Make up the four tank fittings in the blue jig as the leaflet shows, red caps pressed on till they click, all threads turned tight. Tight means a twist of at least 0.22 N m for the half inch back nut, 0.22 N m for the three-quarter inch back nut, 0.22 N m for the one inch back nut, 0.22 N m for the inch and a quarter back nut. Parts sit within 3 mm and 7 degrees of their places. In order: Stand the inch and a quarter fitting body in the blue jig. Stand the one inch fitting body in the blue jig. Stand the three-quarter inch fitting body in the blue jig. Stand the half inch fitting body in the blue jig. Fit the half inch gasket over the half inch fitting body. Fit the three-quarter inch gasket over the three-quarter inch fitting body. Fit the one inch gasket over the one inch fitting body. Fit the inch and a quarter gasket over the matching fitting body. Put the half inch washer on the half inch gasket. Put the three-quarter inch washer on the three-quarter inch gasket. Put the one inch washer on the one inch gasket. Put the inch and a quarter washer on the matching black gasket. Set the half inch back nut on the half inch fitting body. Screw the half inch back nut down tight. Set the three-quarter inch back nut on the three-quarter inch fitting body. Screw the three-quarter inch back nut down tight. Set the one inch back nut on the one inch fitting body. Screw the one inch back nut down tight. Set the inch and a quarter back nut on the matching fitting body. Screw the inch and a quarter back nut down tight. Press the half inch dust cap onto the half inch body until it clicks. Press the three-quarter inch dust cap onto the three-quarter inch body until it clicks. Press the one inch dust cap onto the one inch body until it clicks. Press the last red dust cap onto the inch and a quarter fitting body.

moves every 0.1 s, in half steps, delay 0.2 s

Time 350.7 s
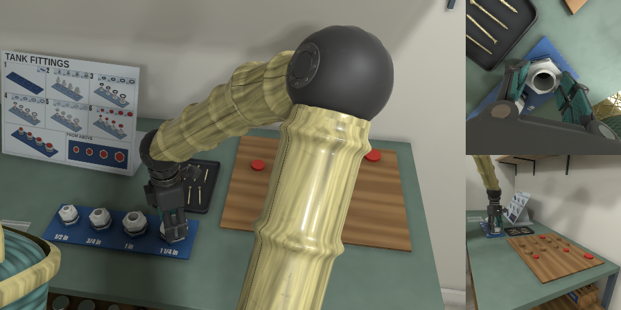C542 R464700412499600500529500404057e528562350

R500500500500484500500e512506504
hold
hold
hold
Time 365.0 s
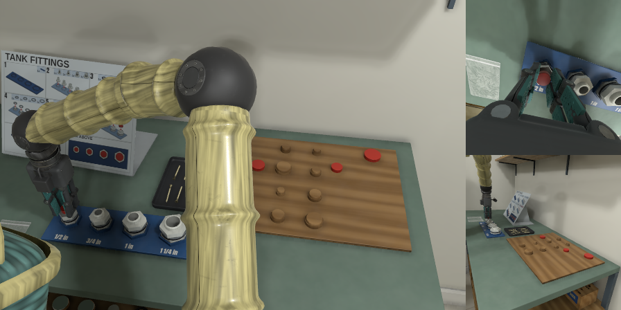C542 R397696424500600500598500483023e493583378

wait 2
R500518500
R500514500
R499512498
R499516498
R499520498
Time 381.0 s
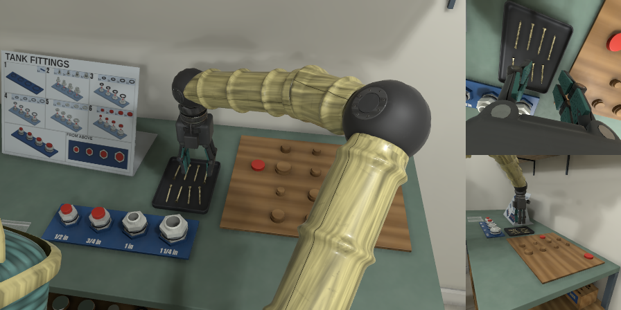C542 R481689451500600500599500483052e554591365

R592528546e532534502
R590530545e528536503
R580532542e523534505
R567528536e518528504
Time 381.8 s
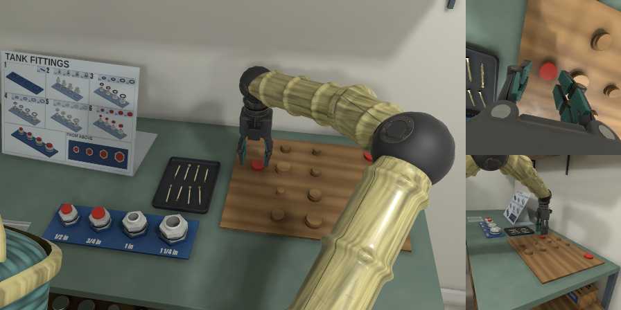C542 R517700469500600499599500483052e565605366

hold
R498498501
hold
hold
hold
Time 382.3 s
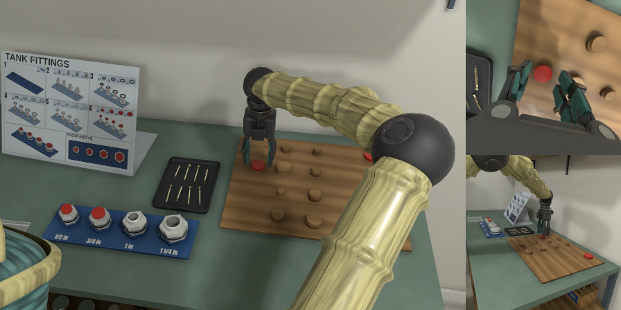C542 R518700470500600500599500483052e566605366

R498510501
R498522501
R498528501
R498524501
R497512499
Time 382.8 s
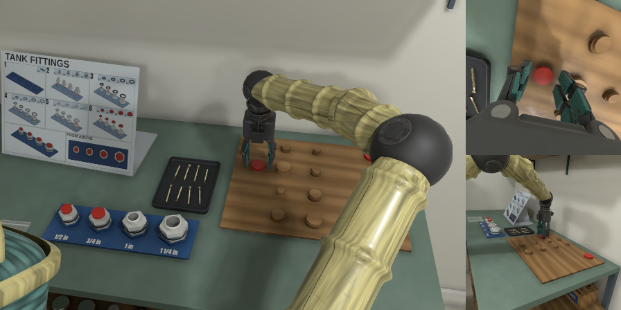C542 R518704470500600500599500483052e565606367

R499504498
hold
R500500500500500500475
hold
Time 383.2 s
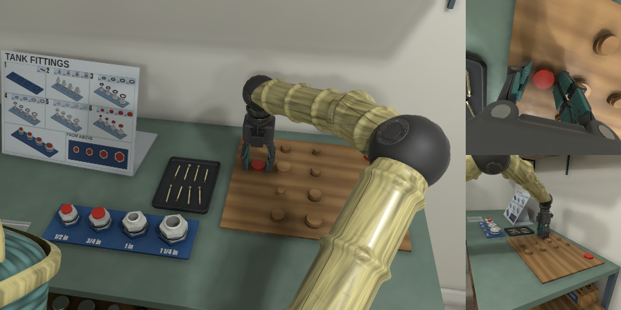C542 R518706470500600500599500483052e565607368

hold
hold
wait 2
R497488499e505500496
R497474499
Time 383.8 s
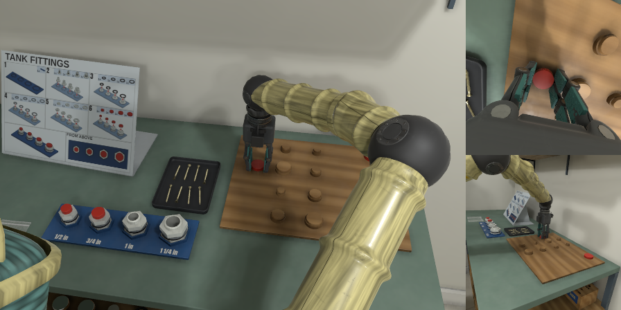C542 R518706470500600500599500483036e565607368

R494454496
R483440489
R455450469e494468483
R428472451e491470486
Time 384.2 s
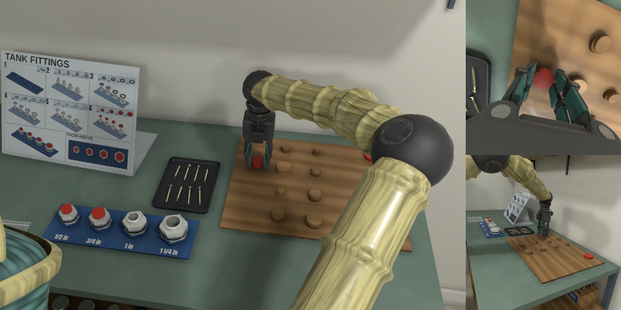C542 R518701470500600500599500483036e566605367

R415488445e484468491
R412490441e480468492
R411490440e477470493
R411490440e475470496
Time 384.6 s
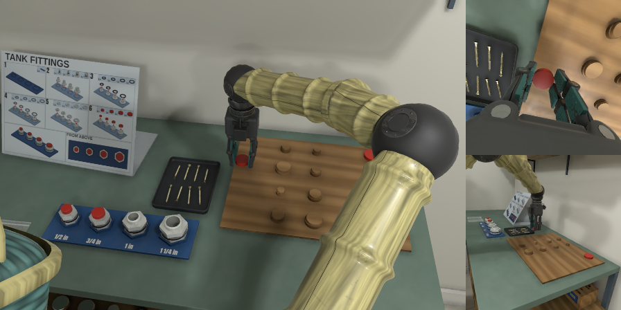C542 R505694461501600500599499483036e563598364

R411490440e472470497
R411492440e468470498
R412492441e465472502
R412494441e461472503
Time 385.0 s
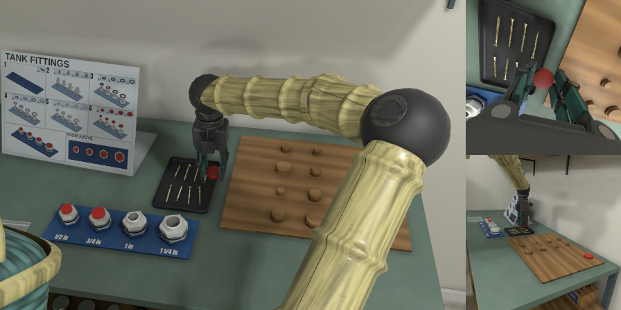C542 R485692448501600500599499483036e557591362

R411494440e459472504
R411496440e455472505
R412496441e451474506
R415498443e451478504
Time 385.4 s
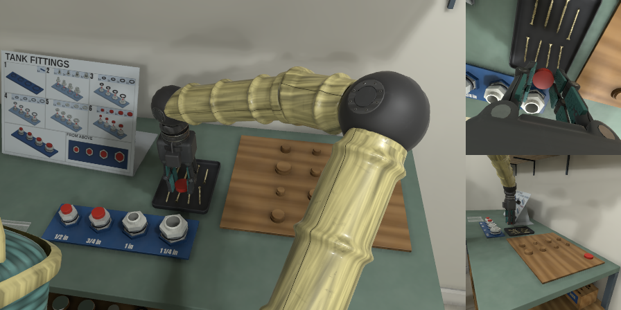C542 R466690435501600500599499483036e548584363

R422500446e453480506
R434500455e460484505
R454500470
R473502482
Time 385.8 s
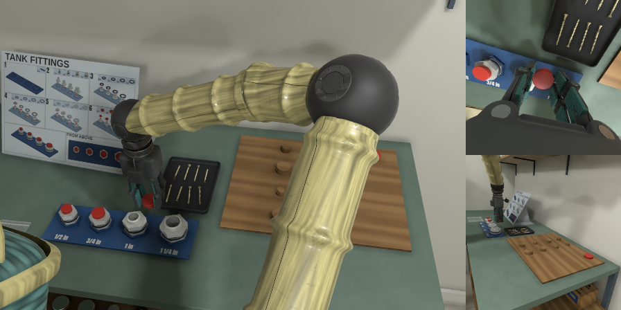C542 R448690423501600500599499483036e537579364

R489500491
hold
hold
hold
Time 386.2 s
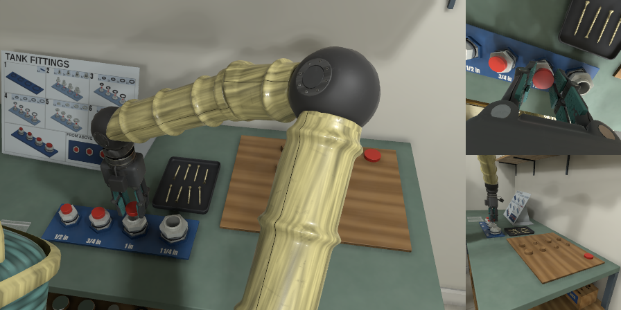C542 R441690418500600500599500483036e532577364

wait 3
R499502498
R498504494
R497506491
R497506491
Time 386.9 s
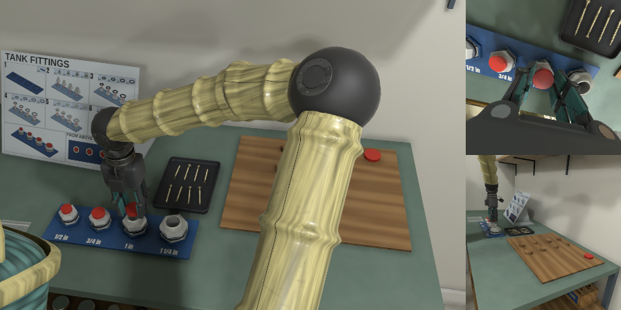C542 R441690418500600500599500483036e532577365

R496508493
R497508497
R498510501
R499510503
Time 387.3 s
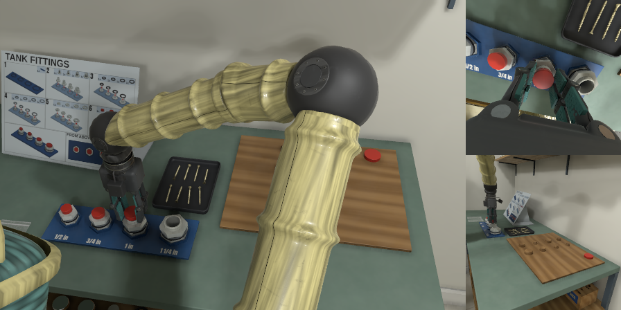C542 R440692416500600500599500483036e532576365

R499510504
R499508503
R500508500
R500508500e504508505
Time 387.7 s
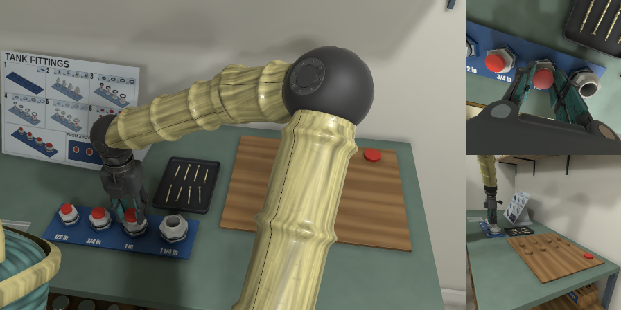C542 R440694417500600500599500483036e531577366

R500510500
R500512500
R500510500
R500512500
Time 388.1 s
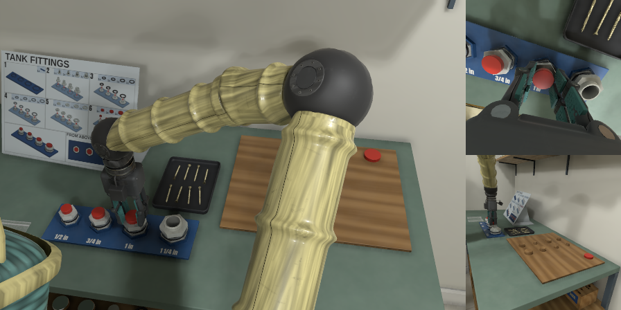C542 R440696417500600500599500483036e531578367

R500516500
R500520500
R500524500
R500526500
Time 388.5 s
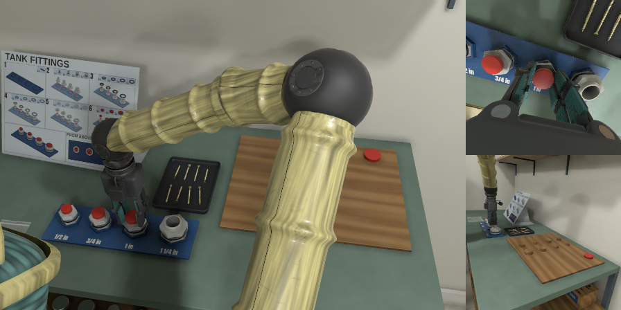C542 R440696417500600500599500483036e531578367

R500528500
hold
R501526502
hold
hold
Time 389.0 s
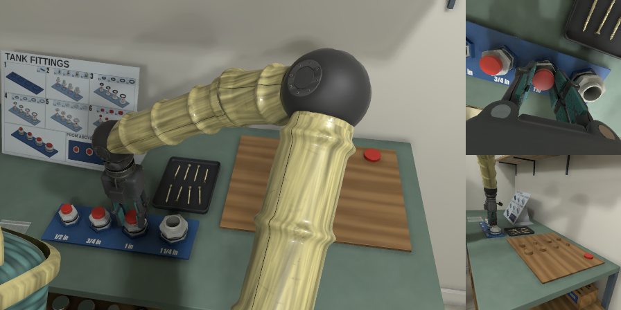C542 R440697417500600500598500483036e530579367

R501528502
R501534502
R501538502
R501540502
hold
R501542502
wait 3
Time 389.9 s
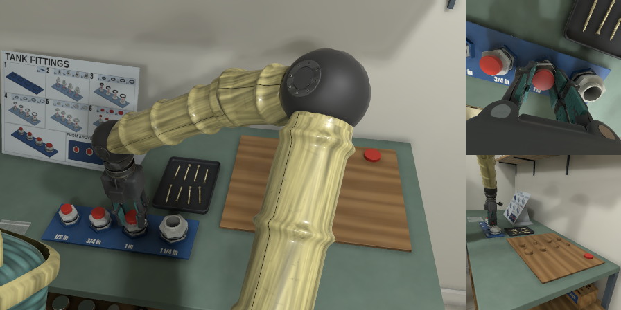C542 R440697417500600500599500483036e530579367

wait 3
R501544502
hold
hold
R501542502
hold
hold
R499504504500500500510
hold
R499504503
hold
R499508498
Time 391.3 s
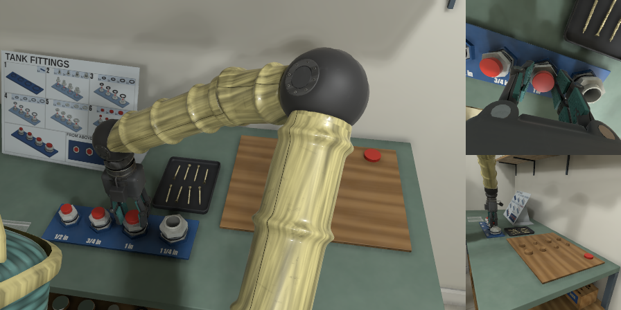C542 R440697418500600500599500483046e530578367

R499516498
hold
R501504497e506506504
R501500496
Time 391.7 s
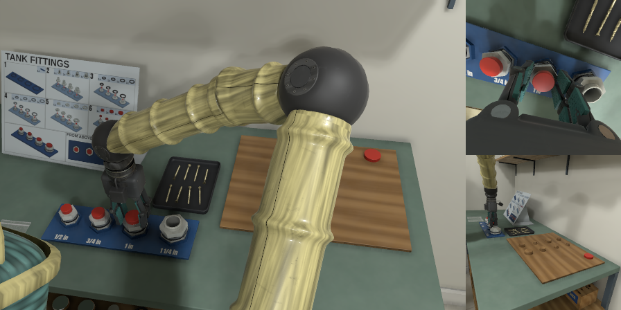C542 R440697417500600501599500483046e529578367

R499500498
R499500498
hold
hold
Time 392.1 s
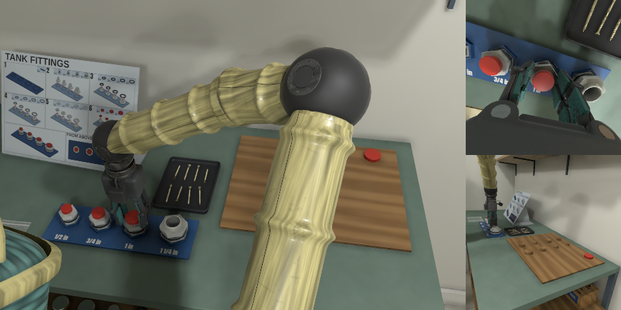C542 R440697417500600500599500483046e530578367

R500496500
R500492500
R500490500
R500490500
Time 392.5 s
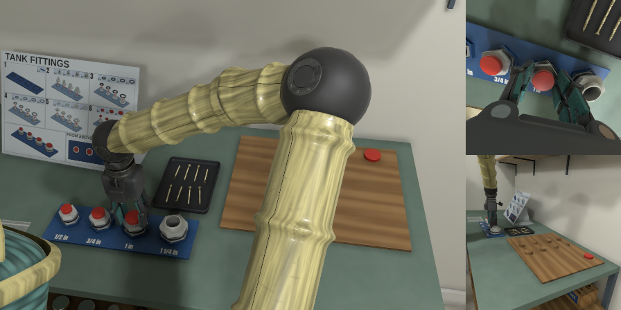C542 R440697417500600500599500483046e530578367

R500490500
R499488498
R499488496
R501490496
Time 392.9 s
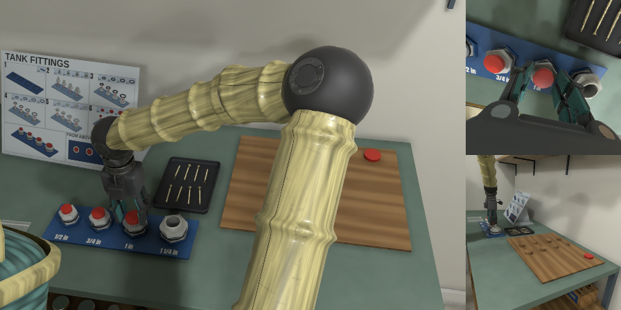C542 R440694417500600500599500483046e530577366

R501494497
R500496500
R498500501498500501467
hold
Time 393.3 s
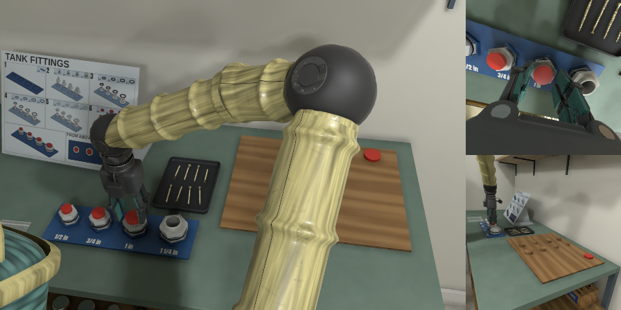C542 R440692416500600500599500483046e531576364

R500500500500500500500
hold
hold
R500504500
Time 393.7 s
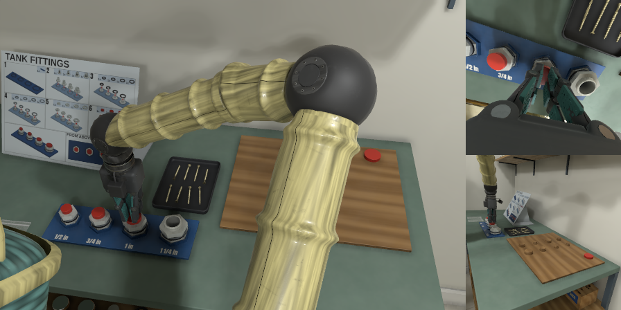C542 R440692416500600500599500483013e531576365

R500510500
R500512500
R500512500
R500510500e500508506
